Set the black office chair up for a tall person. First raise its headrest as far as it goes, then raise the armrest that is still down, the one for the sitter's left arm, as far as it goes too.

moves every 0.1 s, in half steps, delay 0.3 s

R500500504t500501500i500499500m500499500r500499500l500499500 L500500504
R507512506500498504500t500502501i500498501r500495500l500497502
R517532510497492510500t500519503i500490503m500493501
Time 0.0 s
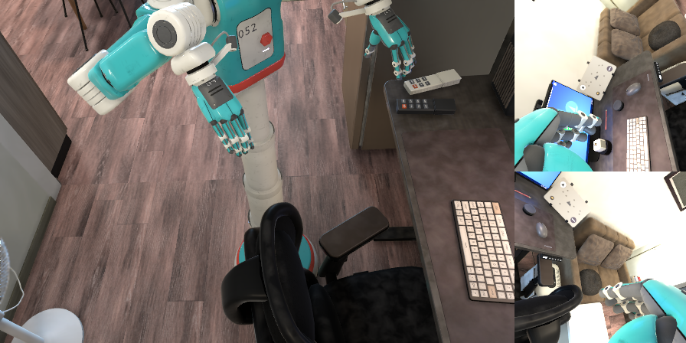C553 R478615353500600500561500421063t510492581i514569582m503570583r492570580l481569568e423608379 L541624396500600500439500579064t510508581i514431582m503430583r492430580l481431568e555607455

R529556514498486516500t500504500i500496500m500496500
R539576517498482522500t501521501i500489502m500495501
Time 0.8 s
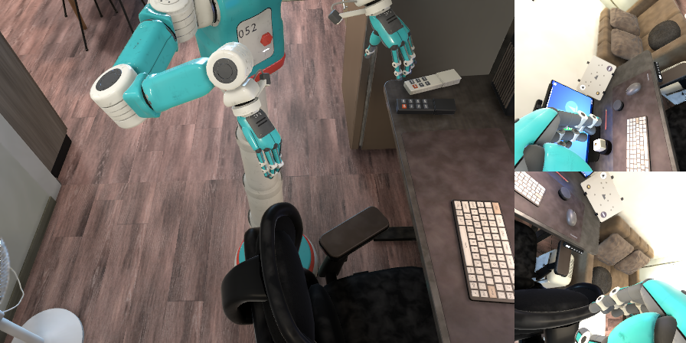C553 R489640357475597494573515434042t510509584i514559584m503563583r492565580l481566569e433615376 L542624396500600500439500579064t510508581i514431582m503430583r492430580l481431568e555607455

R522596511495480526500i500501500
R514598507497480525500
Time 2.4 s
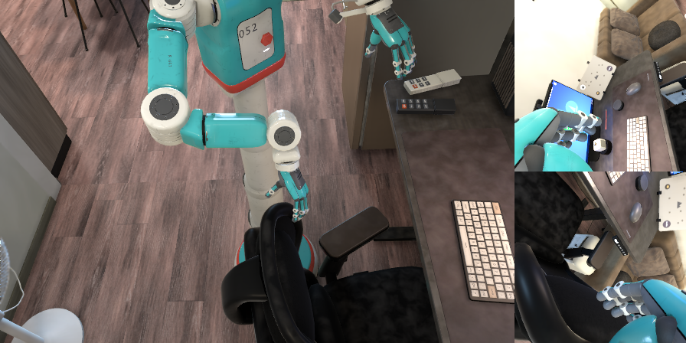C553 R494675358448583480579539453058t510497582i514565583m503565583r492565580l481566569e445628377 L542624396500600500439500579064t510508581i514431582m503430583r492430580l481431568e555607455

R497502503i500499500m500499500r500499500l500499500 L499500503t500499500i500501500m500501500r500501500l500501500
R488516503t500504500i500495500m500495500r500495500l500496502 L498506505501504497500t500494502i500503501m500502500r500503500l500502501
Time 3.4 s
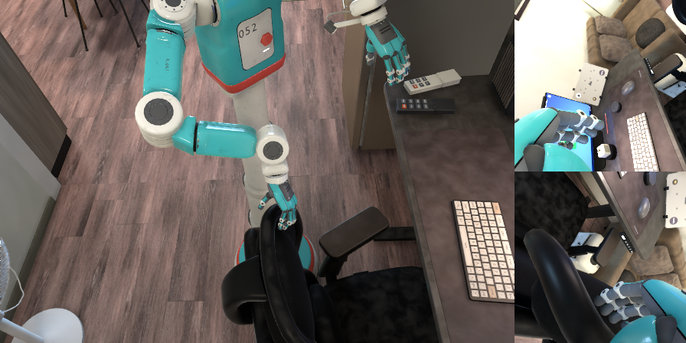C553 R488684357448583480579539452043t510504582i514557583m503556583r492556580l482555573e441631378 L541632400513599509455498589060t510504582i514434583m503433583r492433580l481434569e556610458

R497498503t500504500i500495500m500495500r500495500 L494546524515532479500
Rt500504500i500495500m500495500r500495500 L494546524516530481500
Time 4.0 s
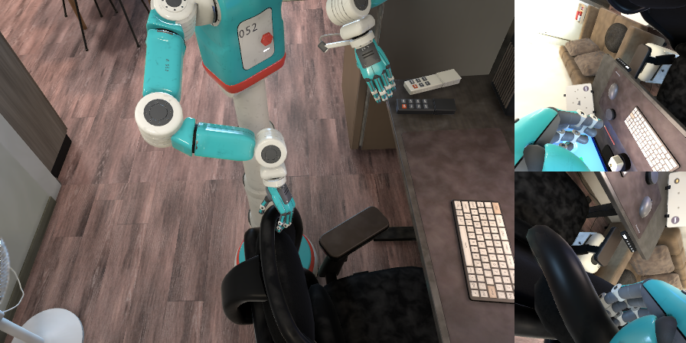C553 R487685356448583480579539453029t510510582i514550583m503547583r492549581l482558572e440631378 L541647406538591516486489598061t510505582i514434583m503433583r492433580l481434569e557616461

Rt501511498i500491498m500495499r500498499 L494548524514530481500
Rt503530487i499479493m500488496r500495499l500499500 L494548524516530481500
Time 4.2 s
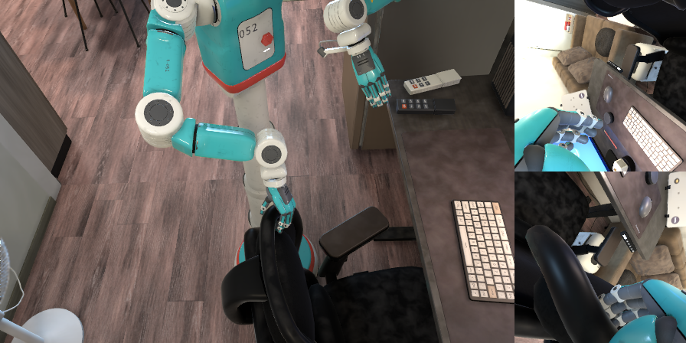C553 R488685356448583480579539453025t510512582i514549583m503546583r492549581l482558572e440631378 L541652408547587516496484599061t510505582i514434583m503433583r492433580l481434569e557618462

Rt506541471i499469485m501482492r500492498l500498500 L494546524515530479500e498512501
Rt507542466i500468483m501482491r500491498 L495546526515532479500e499510503
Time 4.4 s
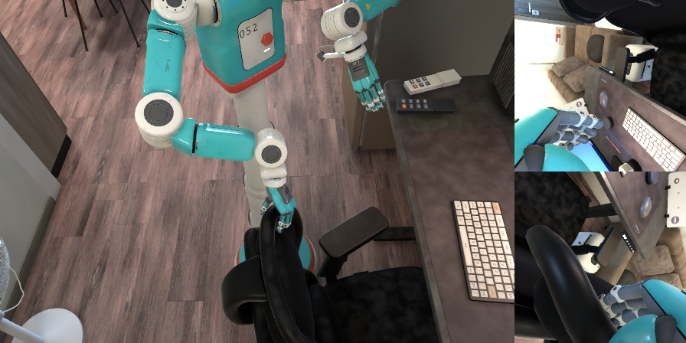C553 R487685356448583480579538452025t510513583i514550583m503548583r492550581l482558572e440631378 L541657410554583515506478597061t510505582i514434583m503433583r492433580l481434569e557620464

R497498503498500501500t507543465i500467483m500481491 L494548524516532481500
R497492503 L497548525516530481500
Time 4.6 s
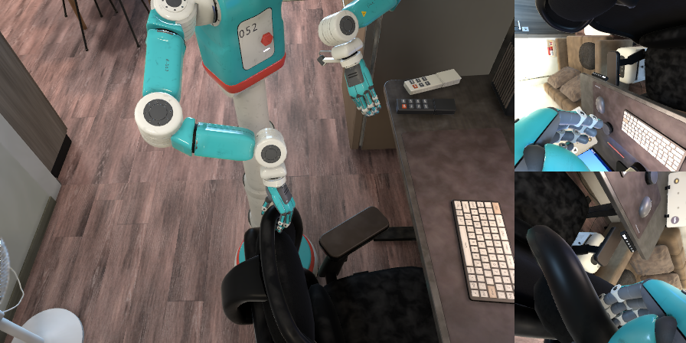C553 R487685356448583480579538453022t510515582i513549583m502546583r492549580l482557573e440631378 L541662412561578514515472595061t510505582i514434583m503433583r492433580l481434569e557621464

R498484505 L495548526516532481500
R498472505i499468484r500491498 L496546527513532480500
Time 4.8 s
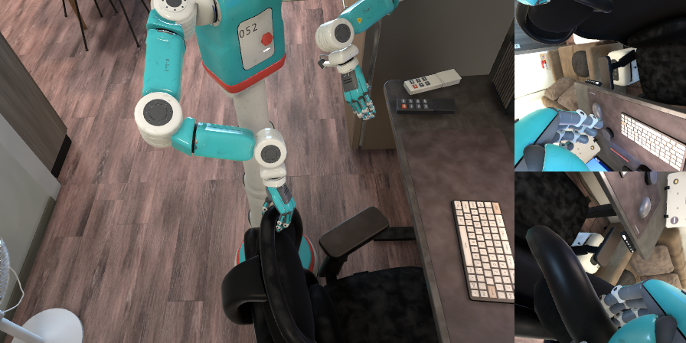C553 R487685356448583480580538453021t511516582i513548583m505545583r492549580l482554573e440631378 L541666415568572510523465591061t510505582i514434583m503433583r492433580l481434569e557623464

R500458506m496479489r500490497l500501500 L496548527513532480500
R500448506t505542464i498469484m496481491r500491498l499501500 L497548529515530479500
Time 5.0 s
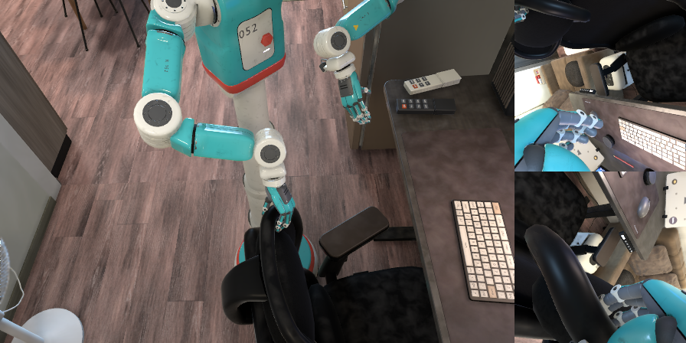C553 R487684356449583480580538453021t512516582i514548583m507546584r492550580l482555573e439631378 L541671416574567506530458586061t510505582i514434583m503433583r492433580l481434569e557625465

R500446506 L497546529516530481500
R505438507 L497546529516532481500
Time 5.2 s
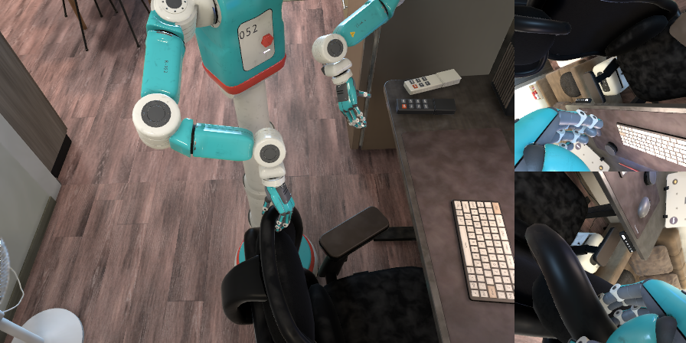C553 R487683356448583480580538453021t513517582i515548583m507547584r493551581l483555573e439630378 L540676418579561501537451579061t510505582i514434583m503433583r492433580l481434569e556627465

R505444507m497480490r499492498 L498546527514530481500
R505458507 L499540524512526482500
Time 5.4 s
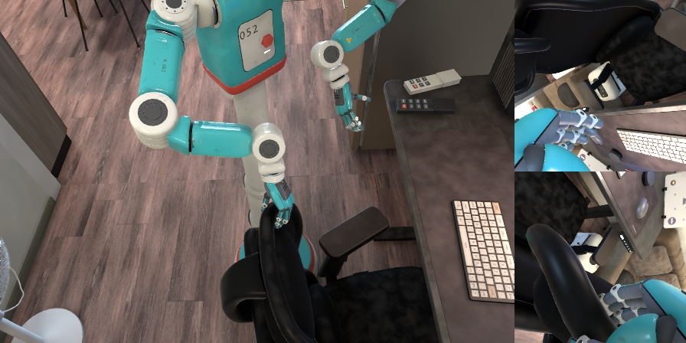C553 R487679356448583480580538453021t513517582i514549583m506547584r493551581l482556573e438628377 L540681421583555495541444572061t510505582i514434583m503433583r492433580l481434569e555629465

R507470506 L500532522510520487500
R507478506 L501518514506512493500
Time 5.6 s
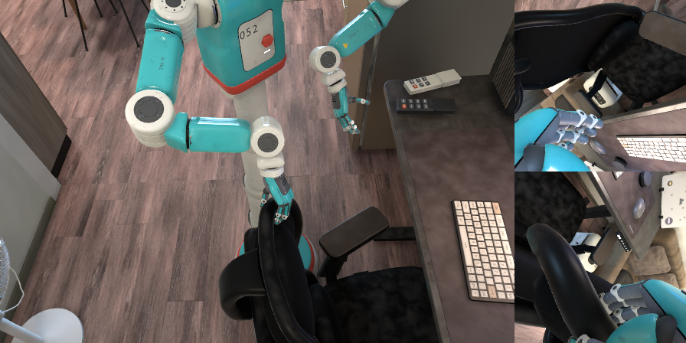C553 R487674356448583480580538453021t513517582i515549583m507548584r493551581l482556573e438626377 L540686423586550488545437563061t510505582i514434583m503433583r492433580l481434569e555631466

L501506508
hold
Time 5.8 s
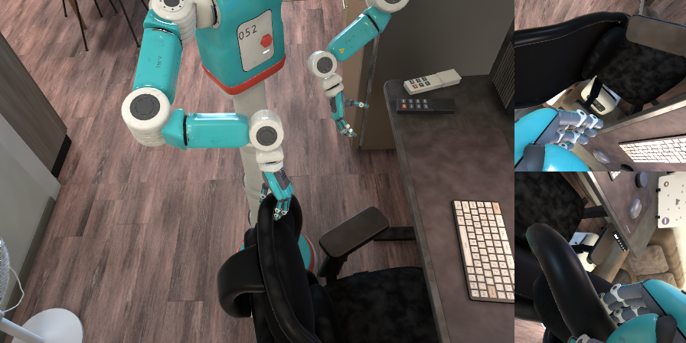C553 R487672356448583480579538453021t513517582i515549583m507548584r493552581l482556573e438626377 L540690425588545483546432557061t510505582i514434583m503433583r492433580l481434569e554633465

hold
hold
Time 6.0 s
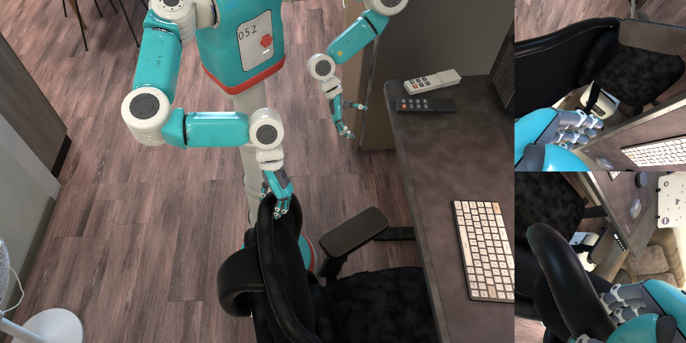C553 R487671356448583480579539453021t513518582i515549583m507548584r493552581l482556573e438626377 L540691425588544481547430554061t510505582i514434583m503433583r492433580l481434569e554633466

R505482507
L501498508
L502498510
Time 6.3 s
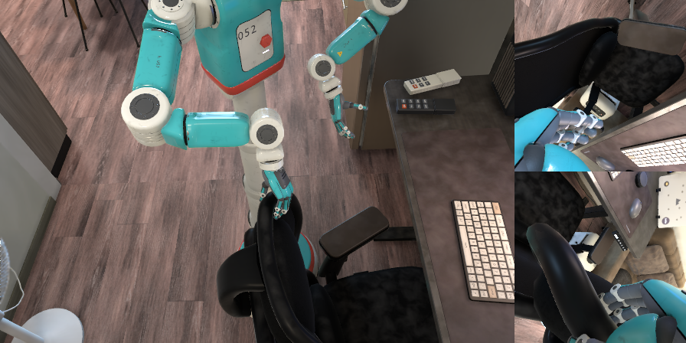C553 R487671356448583480579539453021t513518582i515549583m507548584r493552581l482556573e438626377 L540691425588544481547430554061t510505582i514434583m503433583r492433580l481434569e554633466

hold
hold
Rt505540467i498470486r499492498 L498502507499502498500
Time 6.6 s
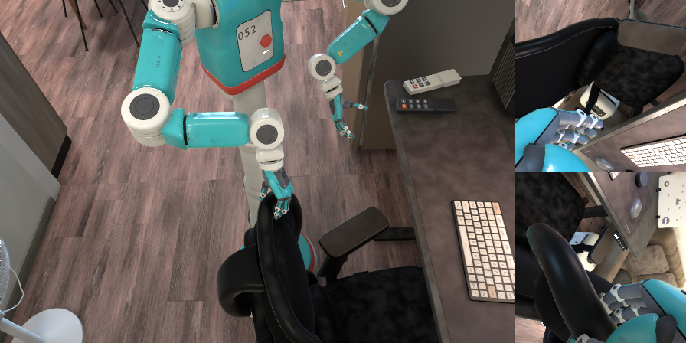C553 R487671356448583480579539453021t513518582i515549583m507548584r493552581l482556573e438626377 L540691426588544481547430554061t510505582i514434583m503433583r492433580l481434569e554633466

R505492507t501525489i499484496m498490497r499496499 L498512512502508495500e496510500
R505486507t499500500i500501500m500501500r500501500 L500524517507516491500e491520506
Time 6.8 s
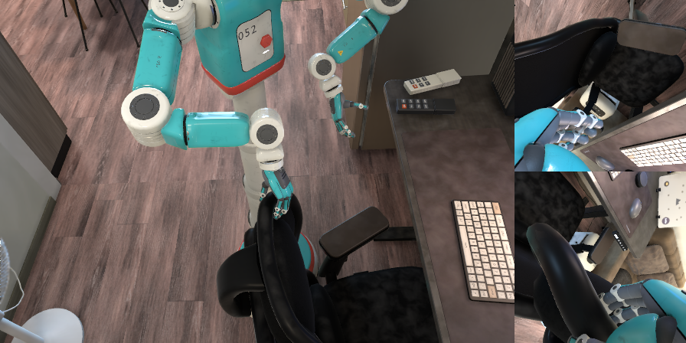C553 R487671356448583480579539453021t513518582i515549583m507548584r493552581l482556573e438626377 L540691426588544481547430554061t510505582i514434583m503433583r492433580l481434569e554633466

R507480508t499498500i500503500m501503500r500503500l500502499 L500536522511524485500e488526509
R509476507t500496499i500503499m501503499r500504500l500504499 L501542523512528482500e486528508
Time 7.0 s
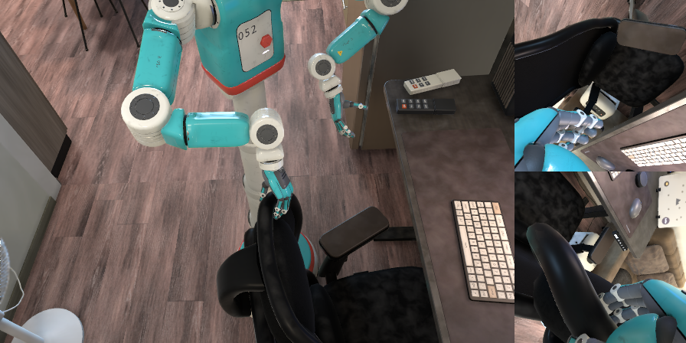C553 R487671356448583480579538453021t514517582i515549583m507548584r493552581l482556573e438626377 L540692426588543479547429552061t510505582i514434583m503433583r492433580l481434569e554634467

R507480506t499488499i499508499m500507498r500510499l500509497 L500544522514528481500e485528506
R501482504t498478500i499517499m500519497r499513500 L497546520514528481500e486530508
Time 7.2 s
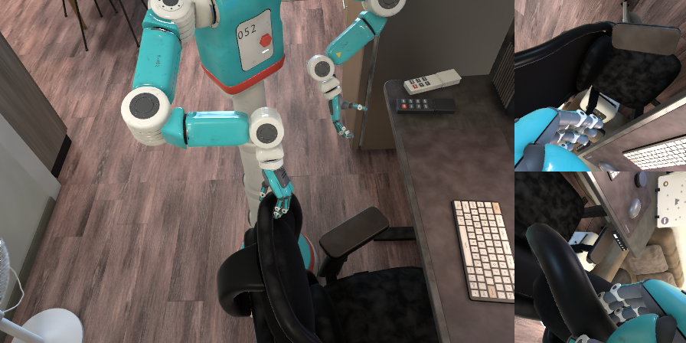C553 R487670356448583479579538453027t513515583i515553583m507552585r493555581l482557573e439625377 L540696428588539473547425546061t510505582i514434583m503433583r492433580l481434569e553636469

R500470504t498479499i499514499m498518498l499508496 L497544520514530481500e485528510
R496456506t498487499i499508499m498511499r499507500 L497544520514530481500e485524512
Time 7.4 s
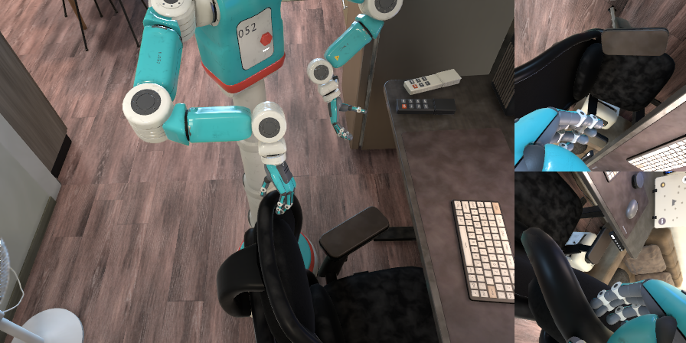C553 R489667357448583479579538452032t513512582i515555583m507554584r493558581l482560572e439624376 L540700430587535466546420537061t510505582i514434583m503433583r492433580l481434569e551639470

R477444511499498498500m497503500l499504498 L497544520514528481500e483524511
R451442517498496494500 L498544522514528481500e481526512
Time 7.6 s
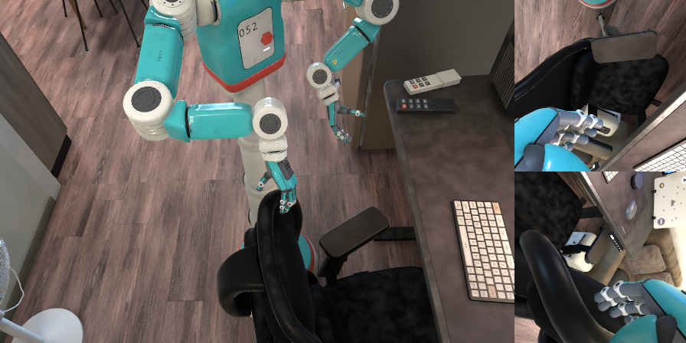C553 R489665357448583479579538452062t512496582i515568582m506568583r493567581l482564570e439623376 L540705432586531459544415528061t510505582i514434583m503433583r492433580l481434569e550643471

R421454523496494489500t499500500m498499500 L499542524514528481500e481524512
R396474526495494487500 L499542524514530481500e480522510
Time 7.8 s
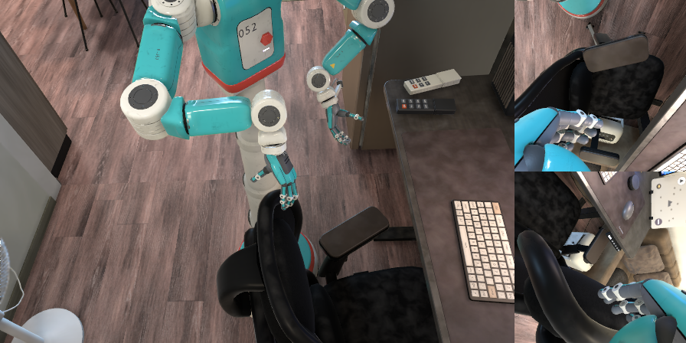C553 R487659358448583479580538453063t511492581i514569582m505571583r492570581l482566569e437621376 L540710434583528452541411519061t510505582i514434583m503433583r492433580l481434569e548645472

R386494528496494484500 L498542522514530481500e480522504
R386510528496494484500 L498542522514528481500e479522502
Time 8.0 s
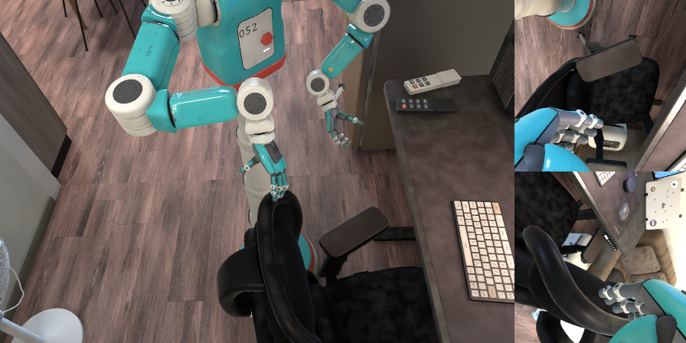C553 R480654360452585477582534454063t510492581i514569582m503570583r492570581l481568568e428618378 L540714436579525445536407510061t510505582i514434583m503433583r492433580l481434569e546648473

R388524527494494485500 L500544522514528481500e476524505
R394530527495494487500 L502544521513528484500
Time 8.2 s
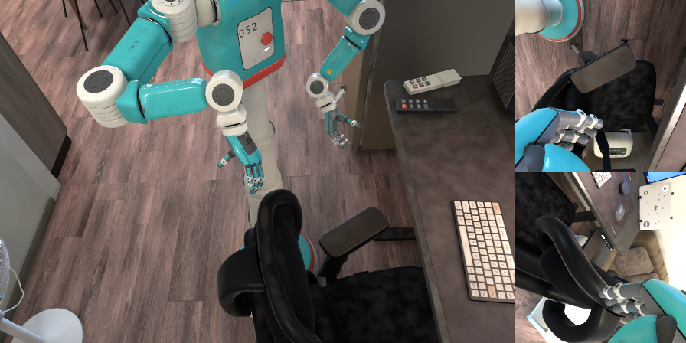C553 R468653362457587474585529455063t510492581i514569582m503570583r492570581l481568568e415616384 L539719438575523437531405502061t510505582i514434583m503433583r492433580l481434569e543650474

R411528525496494489500 L504538520511526485500
R433524520496496491500 L502530516510522487500e476518505
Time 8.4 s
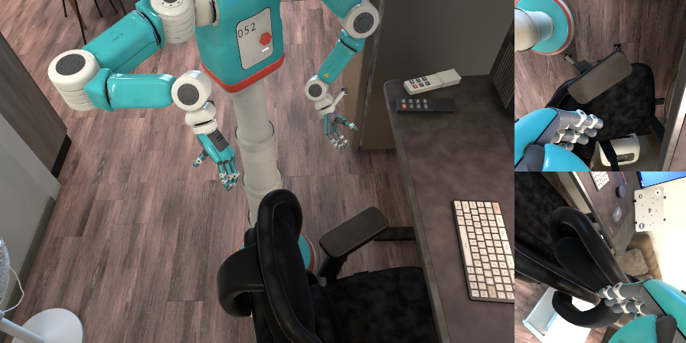C553 R457656365463588472587523457063t510492581i514569582m503570583r492570581l481568568e403612394 L539723440570521431524403494061t510505582i514434583m503433583r492433580l481434569e541653475

R462514513498498494500 L502518510508512493500e484512509
L502506506503504497500e493504505
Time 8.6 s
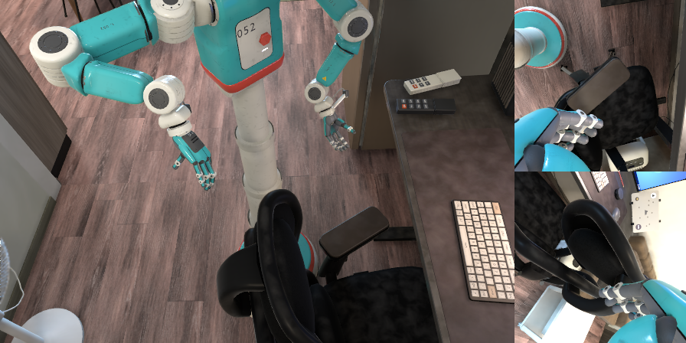C553 R447659367467589469589518459063t510492581i514569582m503570583r492570581l481568568e396607404 L539727442564521426517402488061t510505582i514434583m503433583r492433580l481434569e538655475

Le500502500
hold
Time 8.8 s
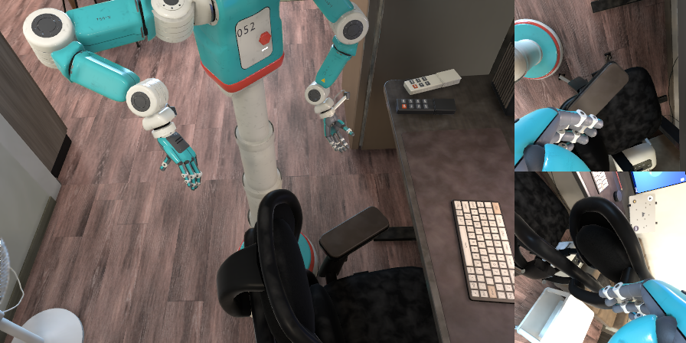C553 R443661368470590468590516459063t510492581i514569582m503570583r492570581l481568568e394605409 L539729443560521423513402484062t510505582i514434583m503433583r492433580l481434569e536656476

hold
hold
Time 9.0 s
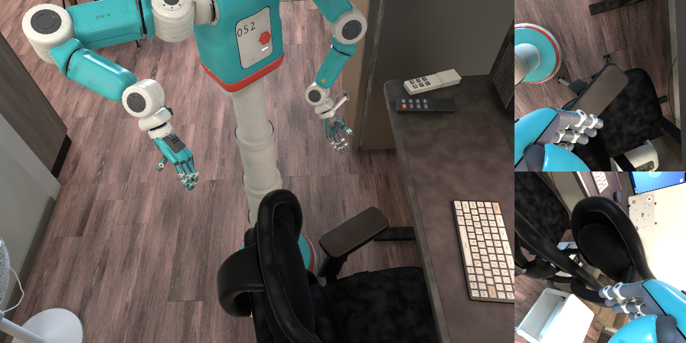C553 R442661368470590468590516459063t510492581i514569582m503570583r492570581l481568568e394605409 L539730442560521423513402484062t510505582i514434583m503433583r492433580l481434569e536656476

L500500504
L499500503
